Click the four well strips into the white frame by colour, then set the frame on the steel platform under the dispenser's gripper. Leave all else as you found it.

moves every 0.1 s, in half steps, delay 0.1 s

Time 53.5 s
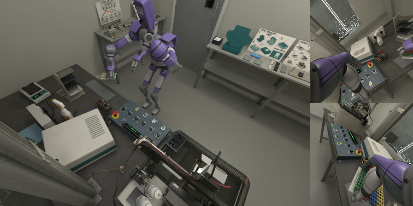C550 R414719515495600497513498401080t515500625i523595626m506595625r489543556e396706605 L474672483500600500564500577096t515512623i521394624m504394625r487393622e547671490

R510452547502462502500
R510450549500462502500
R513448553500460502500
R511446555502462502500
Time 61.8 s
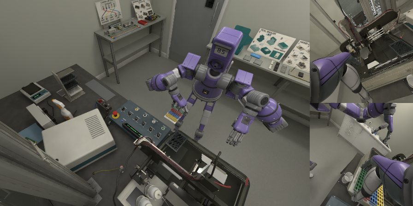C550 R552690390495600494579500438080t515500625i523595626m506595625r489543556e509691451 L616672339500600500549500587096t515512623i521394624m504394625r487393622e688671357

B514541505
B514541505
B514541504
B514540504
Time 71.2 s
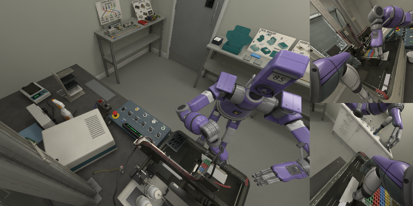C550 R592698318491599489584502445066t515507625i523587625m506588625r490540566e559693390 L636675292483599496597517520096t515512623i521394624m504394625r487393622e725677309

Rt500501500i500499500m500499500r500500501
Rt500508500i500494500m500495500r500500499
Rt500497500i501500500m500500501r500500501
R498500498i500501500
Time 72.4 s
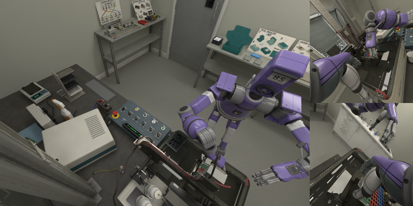C550 R585698309491599489584502446061t515509625i524585625m506585626r490540566e561690385 L636675292483599496597517520096t515512623i521394624m504394625r487393622e725677309

R488500485
hold
hold
hold
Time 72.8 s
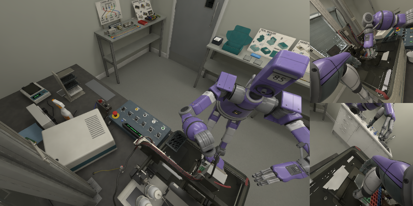C550 R583698306491599489584501446061t515509625i524585625m506585626r490540566e562688383 L636675292483599496597517520096t515512623i521394624m504394625r487393622e725677309

R510500515t500494500i500505500m500506500
R522498529t500489500i500511500m500511500
R536490548t500484499i500515500m500515499
R548482558t500485498i500514499m500515499
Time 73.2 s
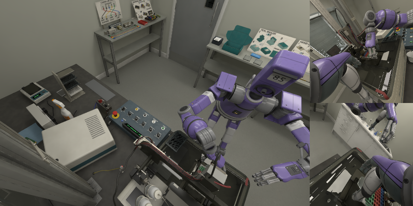C550 R587698312491599489584502446084t515498625i524597626m506596626r490540566e560690387 L636675292483599496597517520096t515512623i521394624m504394625r487393622e725677309

R551474564
R548470560i500504499m500505500
R537474550
R524482533
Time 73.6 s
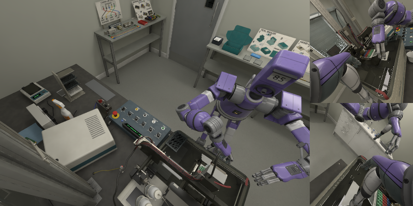C550 R596693323491599489584502446096t515488623i524605624m507606625r490540566e558691390 L636675292483599496597517520096t515512623i521394624m504394625r487393622e725677309

R512490517
hold
R502500500
hold
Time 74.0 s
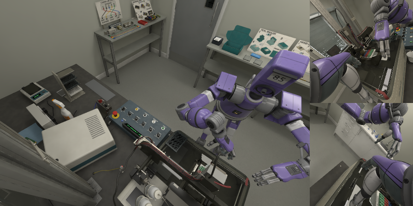C550 R598691326491599489584501446096t515488623i524606624m507606625r490540566e558691391 L636675292483599496597517520096t515512623i521394624m504394625r487393622e725677309

hold
hold
hold
hold
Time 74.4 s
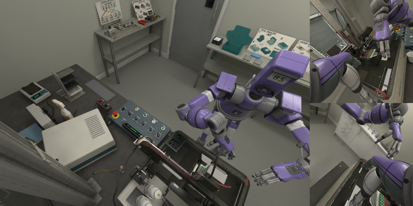C550 R599691326491599489584501446096t515488623i524606624m507606625r490540566e558691391 L636675292483599496597517520096t515512623i521394624m504394625r487393622e725677309

hold
hold
hold
hold
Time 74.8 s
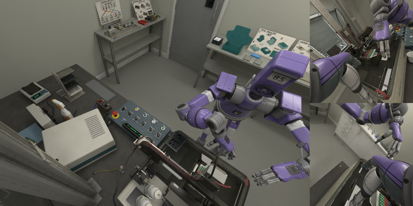C550 R599691326491599489584501446096t515488623i524606624m507606625r490540566e558691391 L636675292483599496597517520096t515512623i521394624m504394625r487393622e725677309

done
